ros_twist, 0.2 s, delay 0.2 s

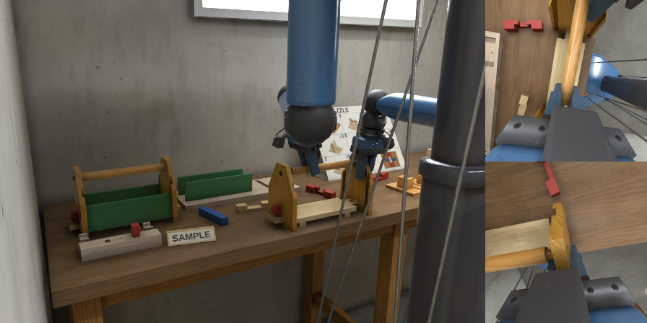R 337 -165 117, 14 1 -99, 3 -100 0, 18. L 354 11 150, 2 -34 -94, -100 -4 -1, 20. Base. Camera -584 664 457, 88 -41 -24, -42 -91 0

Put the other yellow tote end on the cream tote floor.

right_twist: {linear: {x: -0.003, y: 0.051, z: 0.000}, angular: {x: 0.00, y: 0.00, z: 0.00}}
right_gripper: {position: 0.000}
left_twist: {linear: {x: -0.001, y: 0.029, z: -0.002}, angular: {x: 0.00, y: 0.00, z: 0.00}}
left_gripper: {position: 0.000}
cmd_vel: {linear: {x: 0.000, y: 0.000}, angular: {z: 0.00}}
